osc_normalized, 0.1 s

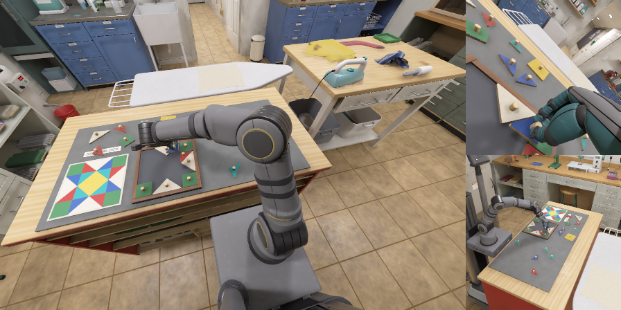R 465 278 70, 3 0 -100, 99 -14 3, 7, tips 13 28 105, 18 47 106, 4 48 105. Base. Head -14 54. Camera 10 142 573, 56 -14 -81, -25 -97 0

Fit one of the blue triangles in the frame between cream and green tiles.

[0.000, 0.000, -0.002, 0.000, 0.000, 0.000, 1.00, 0.000, 0.000, 0.000, 0.000, 0.000, 0.000, 0.000, 0.000, 0.000, 0.000, 0.000, 0.000, 0.000, 0.000]
